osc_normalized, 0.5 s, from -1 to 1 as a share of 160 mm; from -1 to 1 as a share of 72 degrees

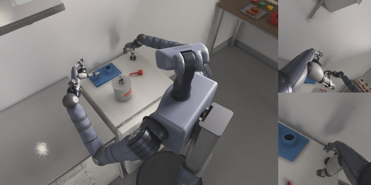R 672 -406 98, 4 16 -99, 96 -26 -1, 73, tips 15 3 125, 24 92 125, 6 91 125, -10 40 66, -21 39 60. L 550 39 421, -10 -99 -14, -97 13 -20, 72, tips 15 12 123, 16 -105 124, 6 -44 74, -10 -40 67, -21 -39 59. Base. Camera -149 509 1220, 39 -48 -79, -80 -60 -3

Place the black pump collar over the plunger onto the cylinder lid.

[0.107, -0.374, -0.194, -0.105, 0.027, 0.005, -0.54, 0.000, 0.000, 0.000, 0.000, 0.000, 0.000, 0.000, 0.000, 0.000, 0.000, 0.000, 0.000, 0.000, 0.000, 0.000, 0.000, 0.000, 0.000, 0.000, 0.000, 0.000, -0.50, 0.000, 0.000, 0.000, 0.000, 0.000, 0.000, 0.000, 0.000, 0.000, 0.000, 0.000, 0.000, 0.000, 0.000, 0.000, 0.000, 0.000, 0.000]
